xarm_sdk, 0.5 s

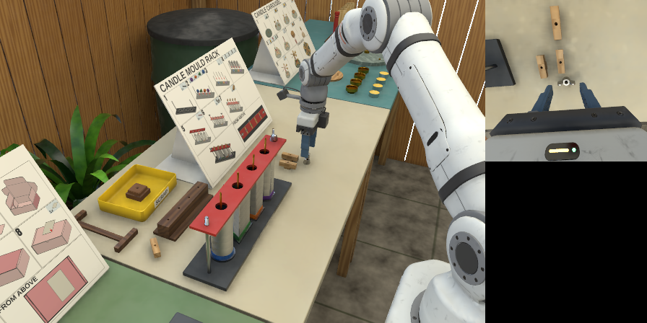R 515 -478 51, -1 0 -100, 11 -99 -1, 53. Base. Camera 150 509 686, 42 -72 -55, -86 -51 1
arm.set_servo_cartesian([515.3, -478.2, 51.3, -179.7, 0.6, 6.3])
arm.set_gripper_position(409)
base.move(0.0, 0.0, 0.0)

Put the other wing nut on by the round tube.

arm.set_servo_cartesian([515.8, -478.5, 41.9, -179.9, 0.5, 5.8])
base.move(-0.1, 0.0, 0.0)
